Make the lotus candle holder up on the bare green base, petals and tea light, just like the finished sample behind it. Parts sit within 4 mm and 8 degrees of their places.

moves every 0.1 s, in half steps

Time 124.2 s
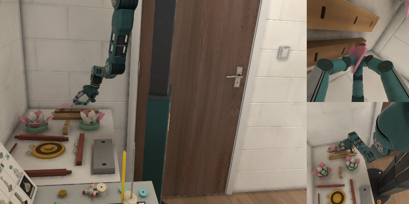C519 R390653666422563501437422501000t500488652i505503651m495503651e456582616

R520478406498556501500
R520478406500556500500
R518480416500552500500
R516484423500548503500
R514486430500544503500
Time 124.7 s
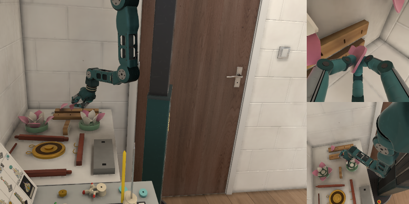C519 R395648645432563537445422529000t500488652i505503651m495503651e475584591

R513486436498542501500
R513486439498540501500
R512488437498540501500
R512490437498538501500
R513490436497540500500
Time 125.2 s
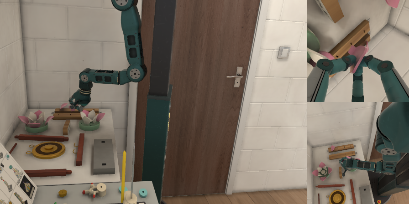C519 R399644628449563559459422547000t500488652i505503651m495503651e486583595

R515490437497542500500
R513490441500550500500
R511492446499558498500
R504494462497566500500
R499498480497572500500
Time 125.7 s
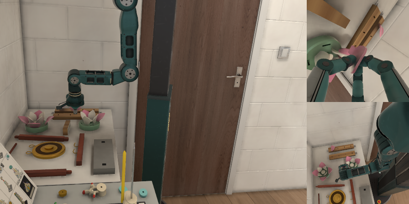C519 R403642616485563576488422562000t500488652i505503651m495503651e475584600

R496500493497574500500
R494502500498576501500
R494504502498576501500
R495504504498574501500
R497506503498574501500
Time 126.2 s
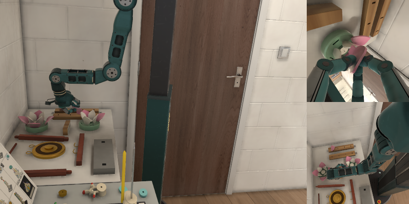C519 R403643616536564568531423556000t500488652i505503651m495503651e455584596

R497508503498574501500
R495508504498568501500
R495506504498560501500
R497504503498542501500
R498502501498524501500
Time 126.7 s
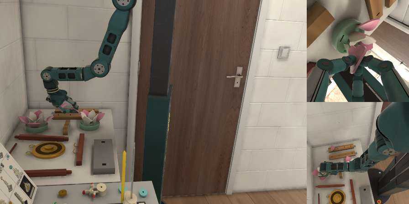C519 R403645616564565541555424534000t500488652i505503651m495503651e441581598

R500502500501510502500
hold
R502500499500500500500
hold
hold
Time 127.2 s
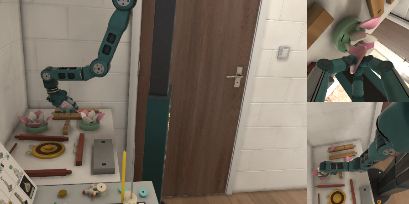C519 R403645615565565539556424532000t500488652i505503651m495503651e440580598

R501506502
R503514503500498500500
R505526503502498499500
R507534505500496497500
R505536503
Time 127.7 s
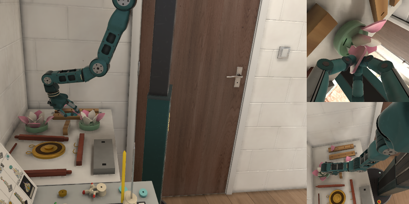C519 R405651616566564540554423533000t500488652i505503651m495503651e439580598

R504530502
R501522502
R500514500
R500508500
hold
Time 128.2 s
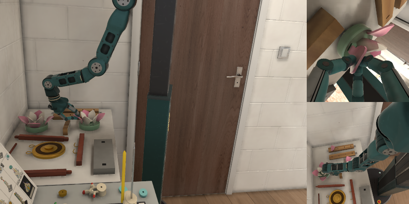C519 R405656617565564541554423534000t500488652i505503651m495503651e437579598

hold
hold
R500500500502500499500
R500502500
R500504500
R500508500
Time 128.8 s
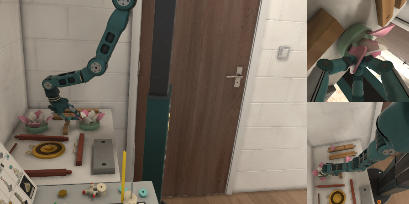C519 R405656617566563541554423533000t500488652i505503651m495503651e437579598

R500510500
R500510500
R500510500m535480464
R500510500
R500508500
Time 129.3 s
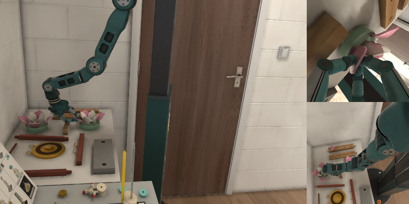C519 R405659617566563541554423533000t500488652i505503651m495503651e435579598

R500510500
R500508500
R500504500
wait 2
Rt500531478i466481466m533481467
Rt500519489i480488483m519489484
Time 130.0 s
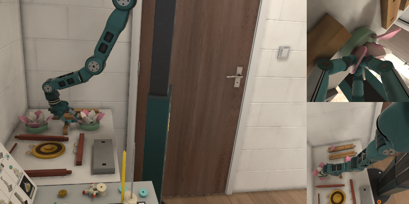C519 R405660617566563541554422533000t500488652i505503651m495503651e434578598

Rt500502497i500500497m499500497
Rt500495500i510506501m490506501
Rt500495500m490506502
Rt500495501i509505502m491505503
Rt500498501i505503501m495503502
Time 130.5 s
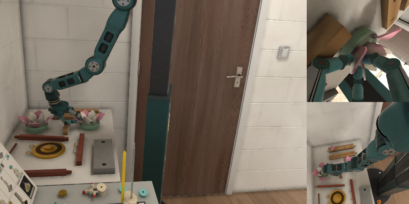C519 R405660617566563541554423533017t500482652i514508652m485508652e434578598

Ri501501501m499501501
hold
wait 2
R495496497
R487488490
R473478484
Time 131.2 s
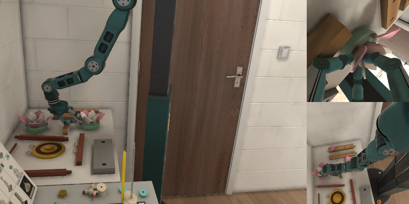C519 R404659616566563541554423533020t500482653i516509653m484509653e433578598

R463470482500496500500t500498500i502501500m498501500
R467472492499486498500t500496500i504502500m496502500
R472480508499472498500
R482490528497454497500
R489496546498440494500
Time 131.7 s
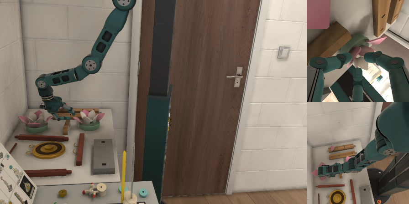C519 R396654615559563550548423541027t500478653i519511653m481511653e431577596

R493500556498432494500
R490500559499430496500
R490500559499430496500
R490500556500430494500
R490502559500430494500
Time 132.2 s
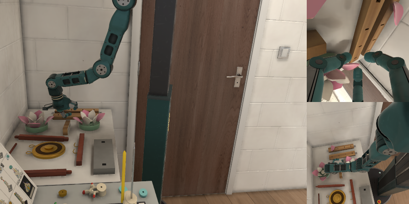C519 R392654632518562576507422562028t500478653i520511653m480511653e445582598

R490500559502430493500
R490500559503428495500
R490500559503428495500
R490500559505430496500
R489500557505434496500
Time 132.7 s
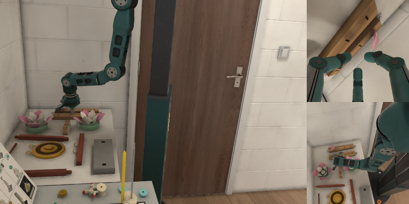C519 R388654648472561574465422552028t500478653i520511653m480511653e459584600

R490500556505436496500
R489498554506438498500
R491500550506440498500
R491500550504440499500
R489500552504442499500
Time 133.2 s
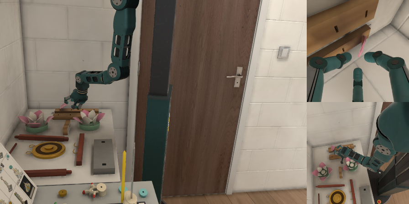C519 R384654662437560550442421522028t500478653i520511653m480511653e462584601

R489500552504444499500
R489500549506446500500
R488500544506450500500
R486504530504462499500
R486508515502478499500
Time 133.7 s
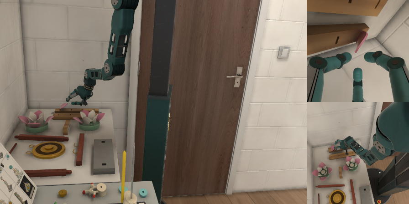C519 R381654673421558519440421491028t500478653i520511653m480511653e455583613

R487510503
R487510498502498499500
R492506497
hold
hold
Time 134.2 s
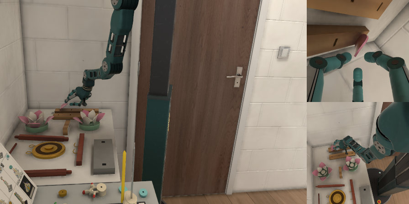C519 R378656673421558516440421488028t500478653i520511653m480511653e452582615

R489508499
R479518497
R470524496
R469526495
R472520495
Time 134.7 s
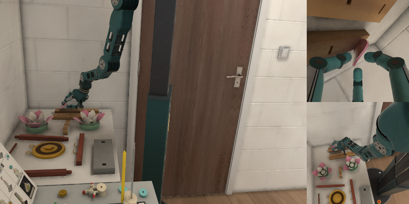C519 R373660672421558516440421488028t500478653i520511653m480511653e447580619

R480514496
R490508498499500498500
hold
hold
Rt500504500i496498500m503498500
